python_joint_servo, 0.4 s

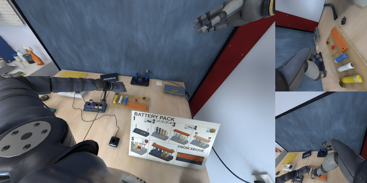R joints 83 12 -29 87 71 -85 68, 561 38 610, -16 80 -57, 98 20 0, 96, tips 15 -12 123, 21 106 124, 4 106 125, -13 107 122, -28 104 102. L joints 76 83 -104 108 58 -15 -25, 522 406 143, 50 31 -81, -53 85 0, 22, tips 15 -21 124, 15 -73 126, 6 -44 74, -10 -40 66, -22 -39 60. Torso joints 710. Base. Head 29 46. Camera 121 39 683, 61 33 -72, 48 -88 0
right.servo_j([1.452, 0.218, -0.507, 1.524, 1.233, -1.490, 1.194])
right.gripper.move(0.096)
right.move_thumb(0.015, -0.012, 0.123)
right.move_index(0.021, 0.106, 0.124)
right.move_middle(0.004, 0.106, 0.125)
right.move_ring(-0.013, 0.107, 0.122)
right.move_little(-0.028, 0.104, 0.102)
left.servo_j([1.325, 1.450, -1.822, 1.877, 1.015, -0.261, -0.441])
left.gripper.move(0.022)
left.move_thumb(0.015, -0.021, 0.124)
left.move_index(0.015, -0.073, 0.126)
left.move_middle(0.006, -0.044, 0.074)
left.move_ring(-0.010, -0.040, 0.066)
left.move_little(-0.022, -0.039, 0.060)
torso.move(0.710)
base.move(0.000, 0.000, 0.000)
head.move(0.498, 0.798)

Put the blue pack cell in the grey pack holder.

right.servo_j([1.454, 0.217, -0.507, 1.521, 1.234, -1.490, 1.193])
left.servo_j([1.299, 1.339, -1.888, 1.710, 1.884, -0.168, -1.397])
left.move_thumb(0.014, -0.022, 0.124)
left.move_middle(0.006, -0.043, 0.074)
left.move_little(-0.021, -0.039, 0.059)
